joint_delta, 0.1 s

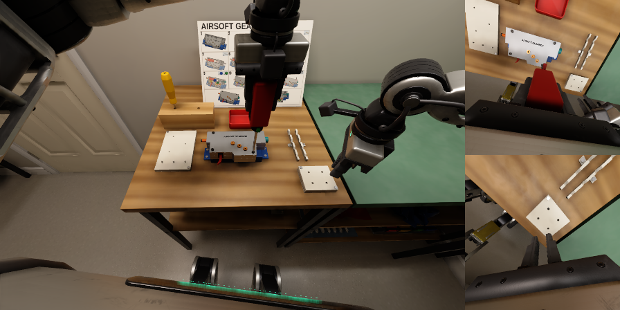R joints 94 60 -97 124 -91 86 -3, 359 -220 102, 0 0 -100, 92 -39 0, 16. L joints 105 10 -87 86 -76 96 -95, 422 -20 226, 0 0 -100, 15 -99 0, 42. Torso joints 370. Base. Head 6 52. Camera 115 8 436, 61 6 -79, 11 -99 0

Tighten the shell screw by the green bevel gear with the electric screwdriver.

R501500500501500500500500 L505500501499504502514490 B500500500
